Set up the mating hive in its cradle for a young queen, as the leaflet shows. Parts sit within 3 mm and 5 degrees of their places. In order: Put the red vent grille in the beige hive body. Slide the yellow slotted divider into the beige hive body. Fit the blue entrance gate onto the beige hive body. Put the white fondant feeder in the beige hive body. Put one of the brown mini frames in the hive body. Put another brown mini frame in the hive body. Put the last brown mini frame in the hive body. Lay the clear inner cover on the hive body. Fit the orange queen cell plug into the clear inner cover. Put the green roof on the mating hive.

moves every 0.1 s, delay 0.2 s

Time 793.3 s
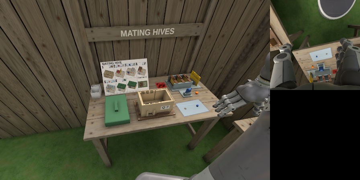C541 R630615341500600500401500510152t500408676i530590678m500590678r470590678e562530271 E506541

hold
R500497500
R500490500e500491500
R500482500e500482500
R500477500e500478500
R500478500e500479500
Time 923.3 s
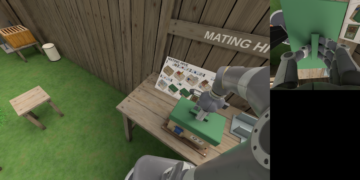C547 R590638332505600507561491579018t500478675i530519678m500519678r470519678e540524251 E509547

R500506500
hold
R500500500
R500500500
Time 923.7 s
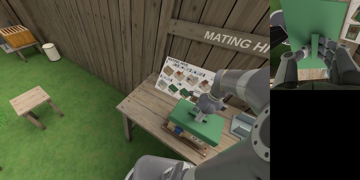C547 R590641332505600507561491579018t500477675i530519678m500519677r470519678e541524253 E509547

hold
Rt500513495i500492497m500492497r500493497
Rt500499500i500499500m500499500r500499500
R500500500t500499500i500501500m500501500r500501500
Rt500498500i500503500m500503500r500503500
Rt500497500i500504500m500504500r500504500
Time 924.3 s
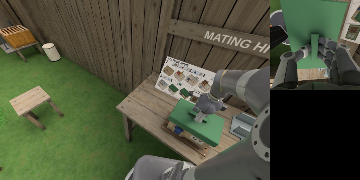C547 R590641332505600507561491579020t500475675i530519678m500519678r470519678e541524253 E509547

Rt500492500i500510500m500510500r500510500
Rt500490500i500511500m500511500r500511500
Rt500493500r500508500
Rt500495500
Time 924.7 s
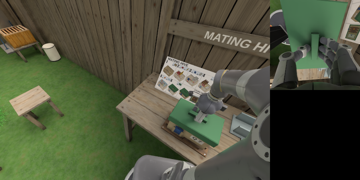C547 R590641332505600507561491579032t500471675i530526678m500526678r470526678e541524253 E509547

hold
R500496500
R500489500t500498501
R500477499t500500501
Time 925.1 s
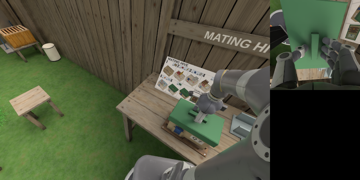C547 R589641332505600507561491579044t500465675i530532678m500532678r470532678e541524253 E509547

R499464498t500501500
R494457493
R488459485e476504476
R486469483
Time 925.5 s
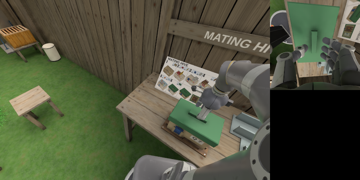C547 R589628331506600508561490579044t500465676i530532678m500532678r470532678e538524248 E509547

R491484488
R495494493
R497498496e504500493
R497498497e514500489
